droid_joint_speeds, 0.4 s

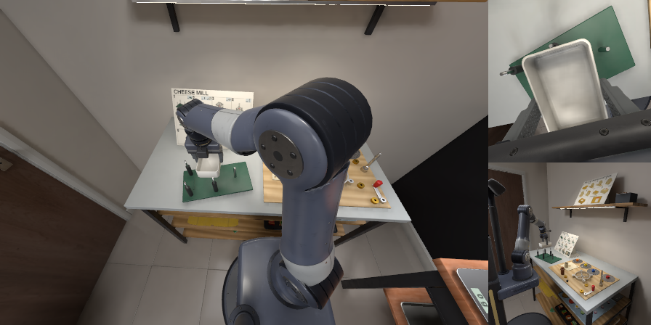R joints -43 26 84 -6 65 -136, 410 301 196, 14 0 -99, 3 -100 0, 82. Torso joints 521. Base. Camera 16 156 680, 62 2 -78, 3 -100 0

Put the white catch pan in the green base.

[-0.16, 0.27, -0.33, 0.03, 0.04, -0.31, 0.30, 0.000, 0.000, 0.000, 0.000]
